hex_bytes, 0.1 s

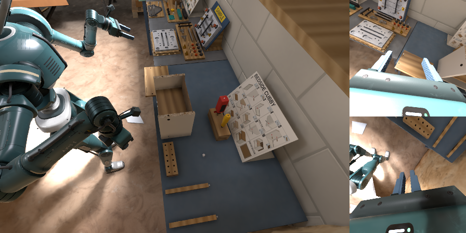R -184 548 227, -1 100 0, 78 0 -62, 14. L -264 557 936, 75 58 32, 39 1 -92, 80. Base. Camera 1712, 1 85 53, 100 -1 0

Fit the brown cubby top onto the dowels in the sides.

800800800800800800DEF80080080080080080045B75B7CC809
